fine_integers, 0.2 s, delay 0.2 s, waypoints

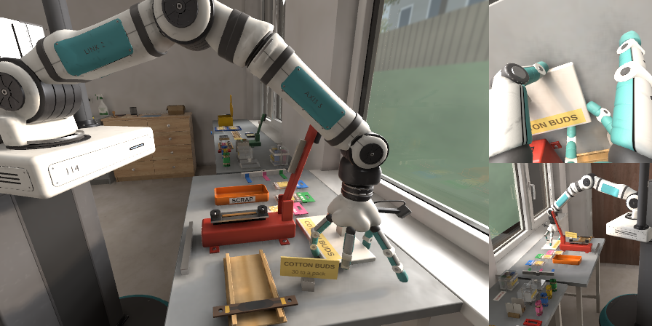R 714 112 14, 0 0 -100, -75 -66 0, 99, tips 0 -67 147, 104 -34 137, 22 30 144, -39 57 146, -105 -34 136. Base. Camera 598 -365 386, -24 92 -32, 97 25 -2
71426,11197,1415,28580,-13004,-2,9921,0,-6666,14688,10381,-3401,13687,2190,3031,14383,-3868,5685,14630,-10482,-3383,13617,0,0,0

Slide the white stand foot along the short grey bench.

71313,11021,1343,28615,-12805,-83,9339,0,-6102,14649,9690,-3172,14164,3203,4451,14660,-3460,4467,14611,-9848,-3175,14050,-35,-85,-4
